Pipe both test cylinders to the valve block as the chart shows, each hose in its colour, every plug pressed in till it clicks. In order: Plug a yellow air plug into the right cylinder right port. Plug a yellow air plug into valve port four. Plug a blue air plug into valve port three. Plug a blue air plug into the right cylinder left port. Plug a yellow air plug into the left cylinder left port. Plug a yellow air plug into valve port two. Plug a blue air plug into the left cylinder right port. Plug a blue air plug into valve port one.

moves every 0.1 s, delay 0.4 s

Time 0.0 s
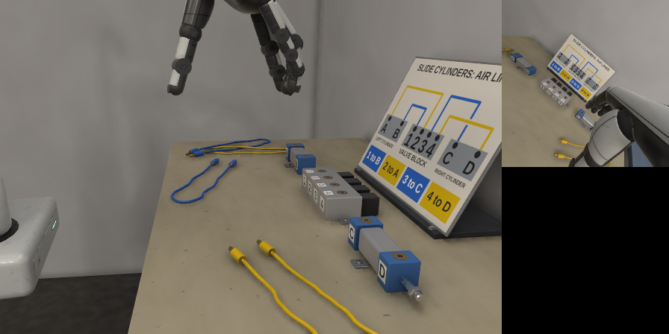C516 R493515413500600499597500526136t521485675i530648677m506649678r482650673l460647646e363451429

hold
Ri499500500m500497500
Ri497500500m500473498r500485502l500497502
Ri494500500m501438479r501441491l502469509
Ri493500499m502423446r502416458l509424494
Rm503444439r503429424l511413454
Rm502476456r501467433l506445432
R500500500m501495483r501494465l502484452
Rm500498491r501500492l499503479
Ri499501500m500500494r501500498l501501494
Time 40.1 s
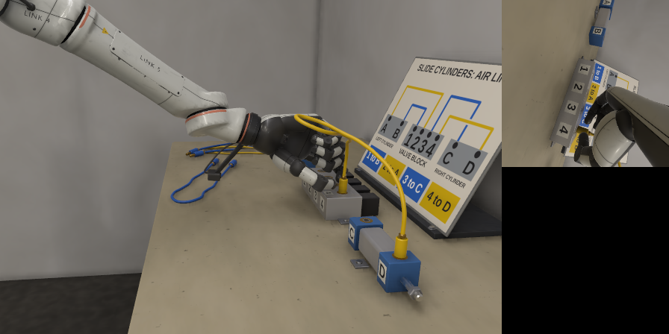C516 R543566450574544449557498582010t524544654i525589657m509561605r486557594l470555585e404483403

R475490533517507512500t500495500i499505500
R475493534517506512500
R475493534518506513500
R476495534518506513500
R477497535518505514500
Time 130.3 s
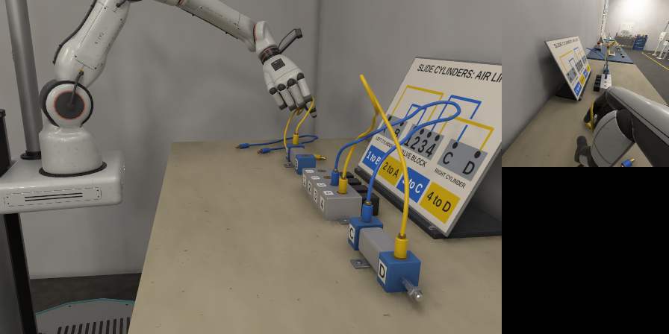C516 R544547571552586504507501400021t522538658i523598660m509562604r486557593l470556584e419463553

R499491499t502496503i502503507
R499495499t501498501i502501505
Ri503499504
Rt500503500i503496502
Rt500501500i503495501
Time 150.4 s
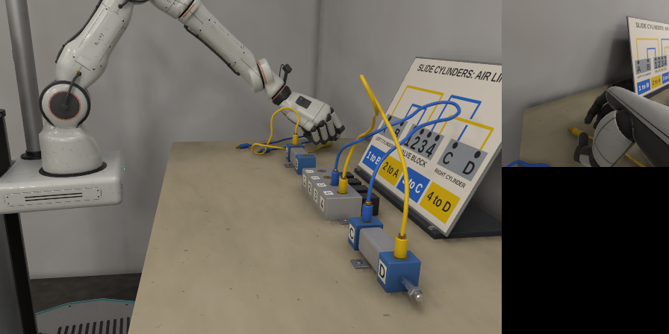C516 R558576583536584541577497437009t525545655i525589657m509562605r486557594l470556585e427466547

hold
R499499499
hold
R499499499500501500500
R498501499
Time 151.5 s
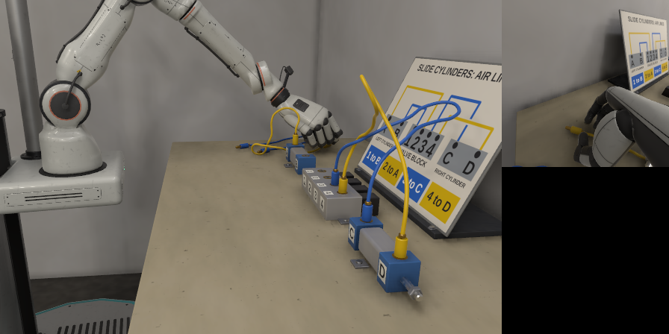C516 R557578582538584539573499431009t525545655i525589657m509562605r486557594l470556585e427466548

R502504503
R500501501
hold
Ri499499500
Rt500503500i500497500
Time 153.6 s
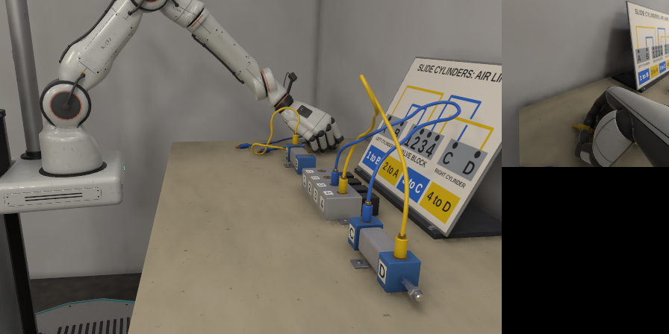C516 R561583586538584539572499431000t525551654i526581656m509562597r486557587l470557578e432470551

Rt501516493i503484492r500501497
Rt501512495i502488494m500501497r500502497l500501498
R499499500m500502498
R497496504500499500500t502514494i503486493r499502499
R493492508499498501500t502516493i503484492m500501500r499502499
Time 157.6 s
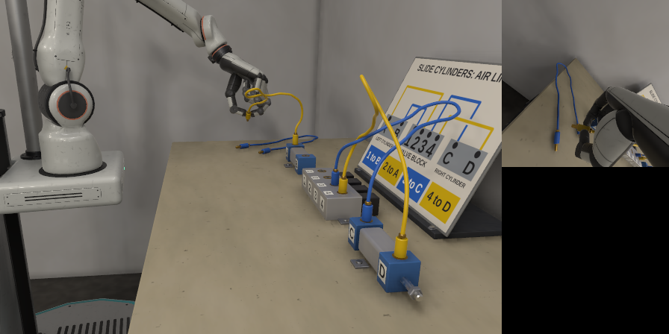C516 R498557579501595469600500504000t525551654i526580657m509564588r486562579l468559572e389451537

R498493449483494498500t502511495i502490494
R503497448483496497500t502513494i502488493
R508501448483496497500t502516493i503486492
R512503450484496497500t502518492i503484491
R516505452484496496500t503520490i504482489
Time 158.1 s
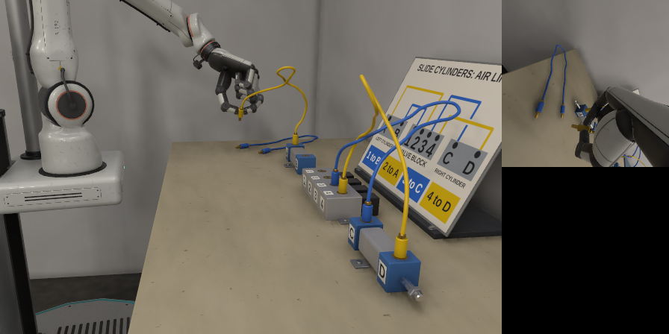C516 R493551559509585447599500516000t525551654i526580657m509564589r486562579l468559572e379451530

R519507454485495495500t502522489i504479488
R521508458486494495500t503522489
R523508461487493496500
R525507465489492496500
R525505468491491495500
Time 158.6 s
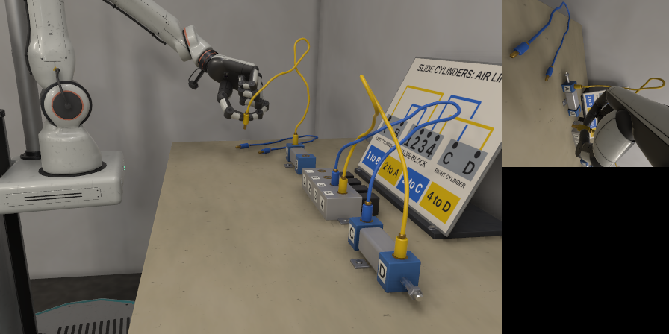C516 R499550530518565426597501524000t525551654i526580656m509564589r486562579l468559572e377451529

R524504472492490495500
R524504474493489496500
R523503477494489496500
R522503478495489496500
R522503480496488497500
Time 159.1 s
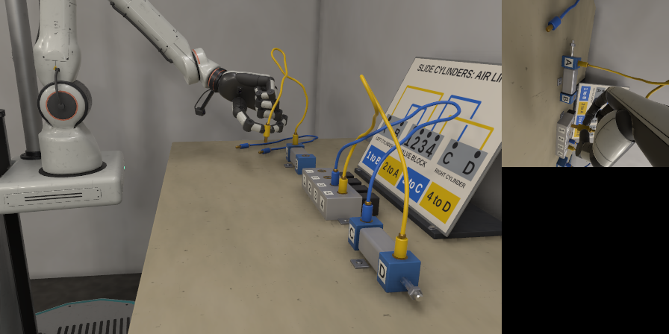C516 R514553507533544417593501537000t525551655i528580657m509564589r486562579l468559572e388451532

R521503480497488498500
R520502480498488498500
R518502479499488499500
R517503478501489500500
R516504477501489500500
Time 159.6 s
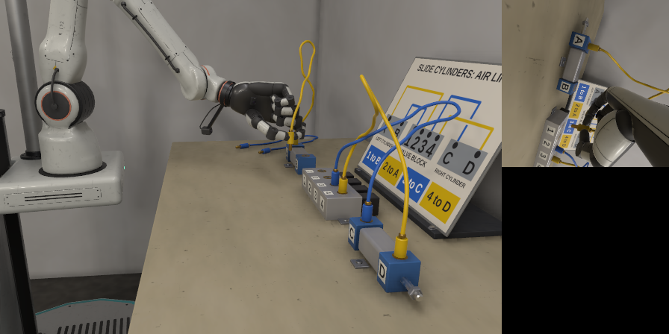C516 R527554496552533421583501555000t525551655i528580657m509564589r486562579l468559572e398453529

R513505476502490501500
R511505475503490503500
R509504476503491503500
R506505479502493503500
R505504483502495502500
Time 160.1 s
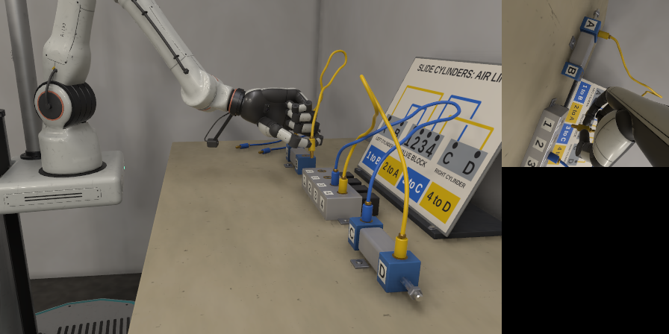C516 R537556486566531432572502570000t525551655i528580657m509564589r486562579l468559572e405454524

R504502486502496502500
R502501490502497502500
R501500494
R500500497500499501500t502521489i502480488
R500500497t502519491i502482490m500500499
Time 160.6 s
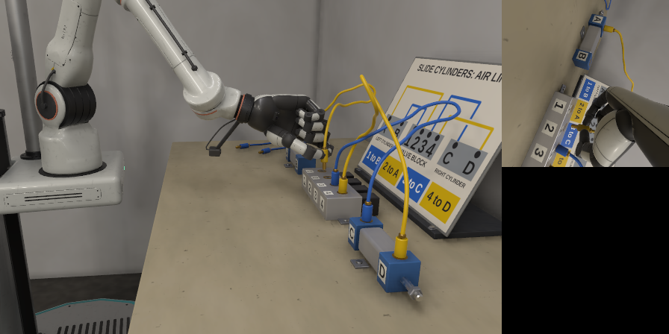C516 R542559475573537443560503580000t525551655i528580657m509564589r486562579l468559572e410457516

Rt502515493i501485492
Rt502514493i501486493r500500499
Rt501511495i502489495
hold
hold
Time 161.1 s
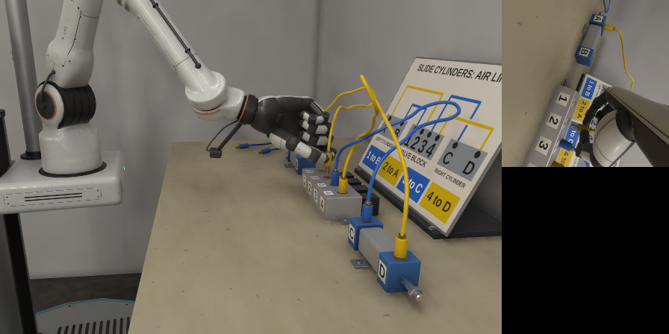C516 R543560471574540446557503582000t524551655i527580657m509564589r486562579l468559572e412458513

Rt502511495
R499499501
R499499502
hold
hold
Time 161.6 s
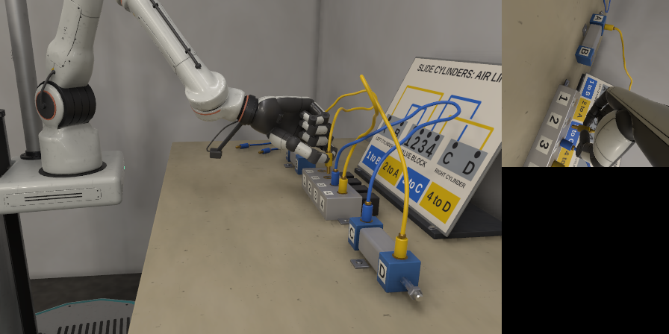C516 R543560471574540446558503582000t524551655i526580657m509564588r486562579l468559572e412458513

hold
hold
hold
R501500500506500500500
R502501499511500501500
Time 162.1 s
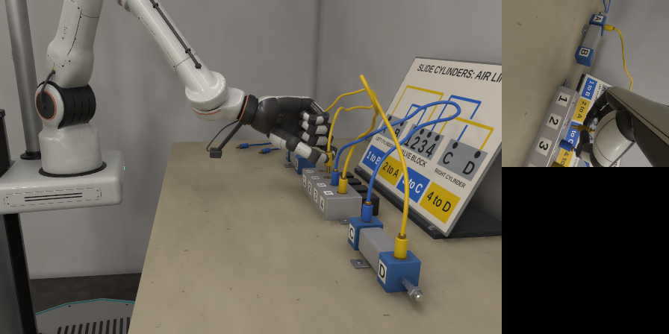C516 R543560472574540446558503582000t524551655i526580657m509564588r486562579l468559572e412458514

R503502498512500502500t502512495i503488494m500500501r500500501
R503502499511499501500t501511495i502489494
R501504500t502511495
R500505500502500500500
R498503501t502511495
R496500501
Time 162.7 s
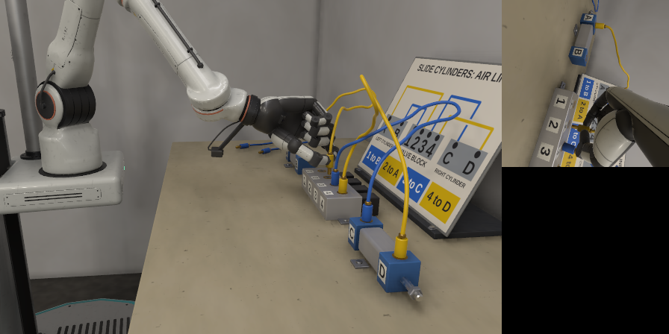C516 R544561471573549453558492581000t524551655i527580657m509564589r486561579l468559572e414460511

R495500501t502513494i503487493
R496500501t502516493i503485492
R496500500t503518491i504483490
R496499500t502514494i502486493m500500499r499500499
R499500500t502512494i500488493
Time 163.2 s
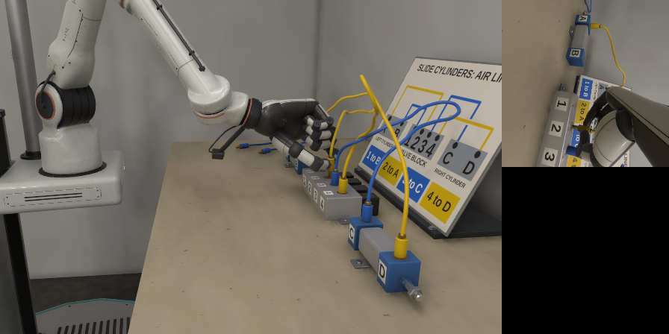C516 R544563472573551455557489581000t524551655i526580657m509564589r486561580l468559572e414460510

R501500499t502514493i496485492
R502499500t503511495i500488494
R501500500
R500501500
R499502500t503512494i502487493
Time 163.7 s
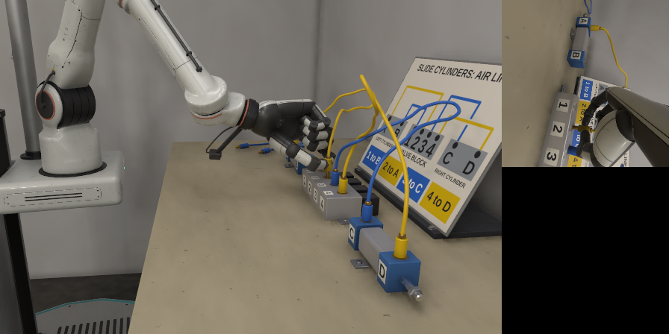C516 R543564472573551455557489581000t523552655i528580658m509564588r485561579l468559572e414460510

Rt504514493i503485492m500500501
Rt504516492i503483491
Rt504519491i504481489
Rt505521490i505479488
R500501500t505523488i505478486
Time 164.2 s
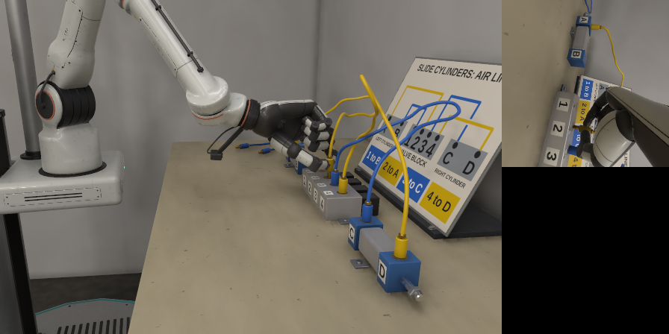C516 R543564472573551455557489581000t522552655i526580657m509564588r485561579l468559572e414460510

R500497500
R500493500
R500492500t505521489i505479487
R499494500t504517492i503483491m500501498r500501499l501501499
Rt504512494i503487493r500501498l500501499
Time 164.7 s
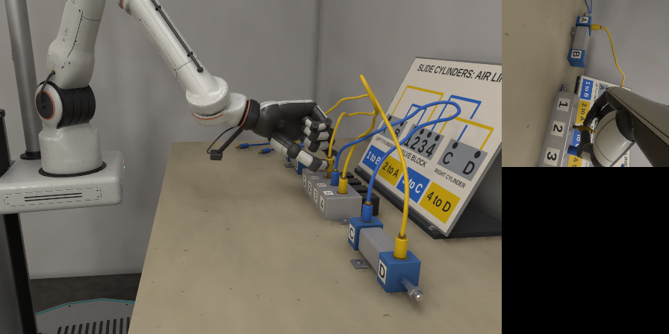C516 R543564472573551455557489581000t522552655i526580657m509564589r485561579l468559572e414460510

Rt503511495i502488494r500501499
R499499501m500500501l501500501
Rr500500501
hold
R499501500
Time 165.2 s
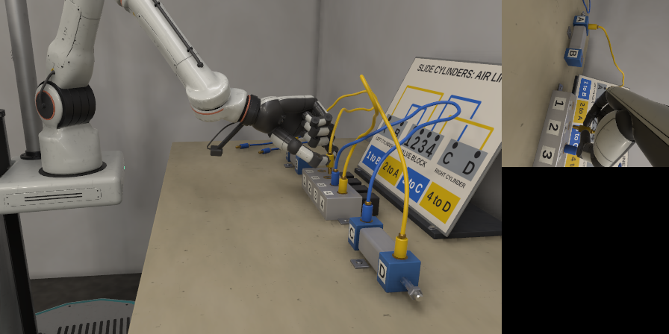C516 R543561471573551455557489581000t523551655i526580657m509565587r485562578l468560571e413459511

R498503500
R497505500
R498505501501500499500
R498503501
R497501500500500500500
R496500500
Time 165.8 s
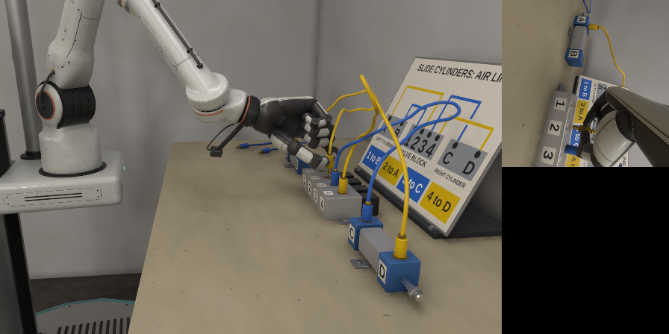C516 R543563471573551455557489581000t523551655i526580657m509565588r485562579l468560572e414460511

R496499501
R496499501
R495500500
R495500500
R495500500t503513494i503486492m500499500r500499500l501499500
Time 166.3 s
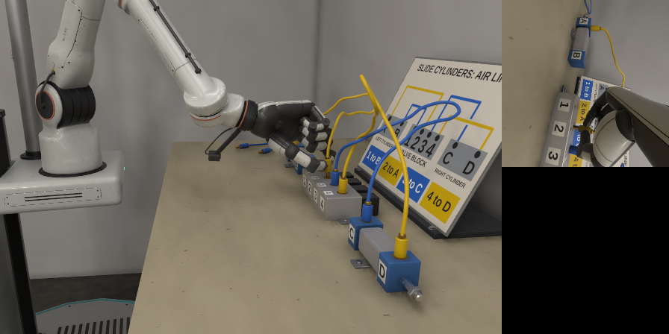C516 R542564472574551455557489581000t523552655i526580658m509565588r485562579l468560572e414460510

R497500500t503515493i503484491
R499500499t503517491i504482489
R501500499t503519490i504480488
R501501499t504521489i504478486
R500502499t504523488i502476485
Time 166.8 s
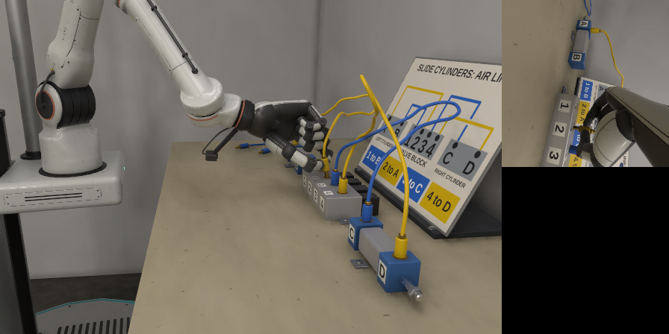C516 R540564472574550455557488581000t523552655i525581658m509564589r486561579l469560572e413459511

R501502499
R502502500i504476485
R502502500
R501501500
hold
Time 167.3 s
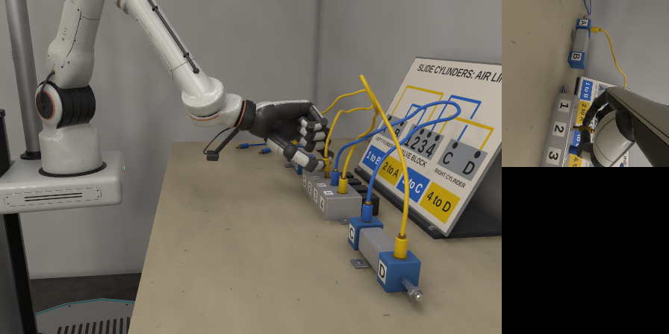C516 R541564472574551455557489581000t522552655i525581658m509564588r486561579l469559572e414460510

hold
R500500500
R501502500
R501503500501500500500
R501505500
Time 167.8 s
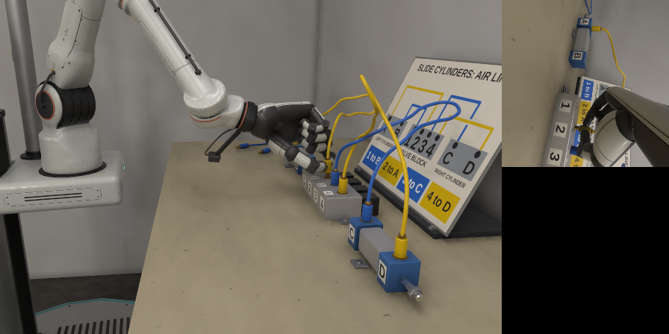C516 R542565472574551455557489581000t523552655i526581658m509564588r486561579l469559572e414460510

R500507500
R500509500
R500510500
R500513500500500500500
R499514500
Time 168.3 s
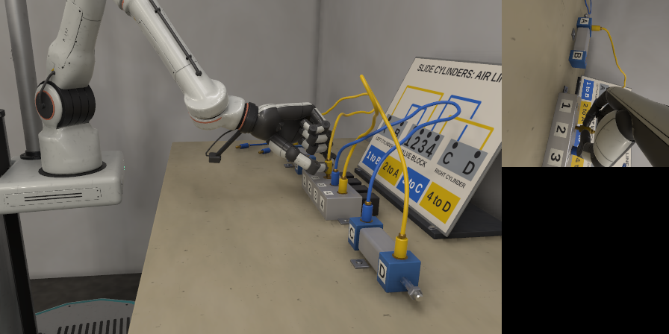C516 R542566472573552456557488581000t522552655i526580658m509564588r486561579l469559572e415461509

R499512499
R499509499
hold
hold
R499501499501500500500
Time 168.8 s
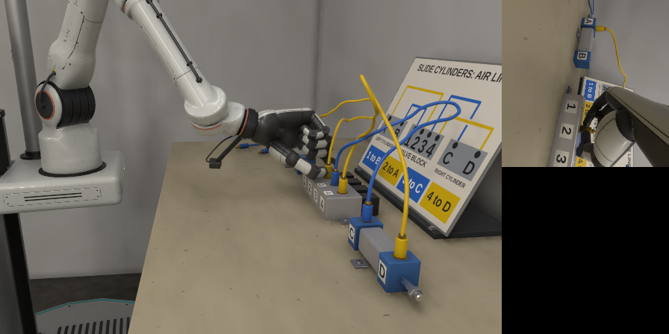C516 R543568472574550456557488581000t521552655i526581658m509564588r486561579l469559572e417462508

R500493499t505517491i503481489
R500492499t501506497i501493497
R499493500t498500500i498500500
Rt497499499i494502499
R499495499499500499500t498498499i498502499
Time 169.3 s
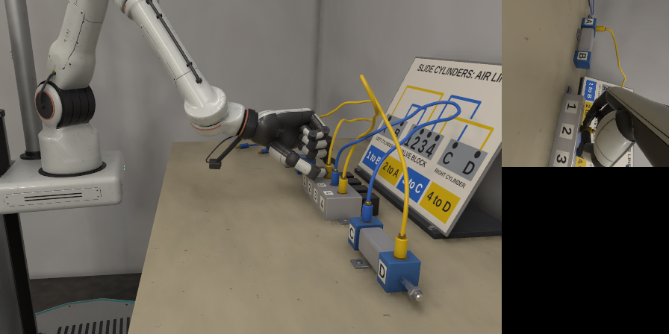C516 R543568472574551456557488581000t522552655i527581658m509564588r486561579l469559572e416461509

R500498499t499497500i499503500
Rt500494500i499506500m500499503r500499502l500499502
Rt502494500i499508499m500499508l501496504
Rt503496500i499506498m499500510r500497508l500499506
Ri499501499m500500509r500498506l501499504
